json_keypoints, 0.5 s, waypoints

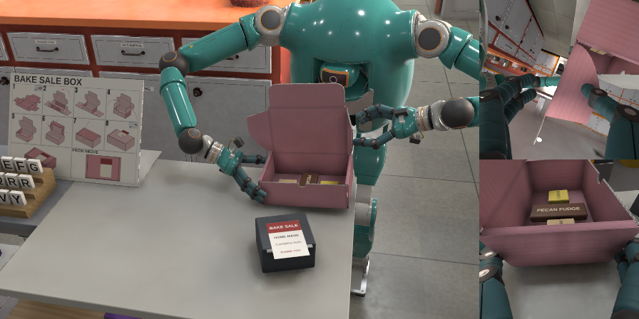R 479 -121 792, -8 91 -41, 100 9 0, 126, tips 0 -79 143, 12 82 141, -12 80 143. L 390 103 935, -10 -92 -39, 94 4 -33, 61, tips 0 39 146, 12 -39 147, -12 -39 146. Base. Camera 1535 233 1600, -77 -32 -55, -35 93 -5
{"right": {"points": [488.7, -230.4, 841.4, 405.8, -128.1, 792.4, 551.3, -114.7, 792.0], "thumb": [0.0, -79.0, 142.5], "index": [11.5, 81.8, 141.3], "middle": [-11.5, 80.3, 142.7]}, "left": {"points": [402.1, 212.7, 981.6, 428.3, 104.4, 921.5, 352.1, 101.2, 948.5], "thumb": [0.0, 39.0, 145.7], "index": [11.5, -39.4, 146.6], "middle": [-11.5, -38.8, 146.5]}, "base": [0.0, 0.0, 0.000]}

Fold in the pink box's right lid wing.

{"right": {"points": [487.8, -229.7, 841.0, 405.4, -127.1, 791.9, 551.0, -114.1, 792.0], "thumb": [0.0, -56.7, 149.7], "index": [11.5, 63.7, 148.4], "middle": [-11.5, 61.3, 149.4]}, "left": {"points": [396.4, 209.2, 980.8, 423.4, 101.5, 923.0, 355.8, 97.0, 943.0], "thumb": [0.0, 31.6, 145.7], "index": [11.5, -31.4, 146.6], "middle": [-11.5, -30.8, 146.5]}, "base": [0.0, 0.2, 0.000]}
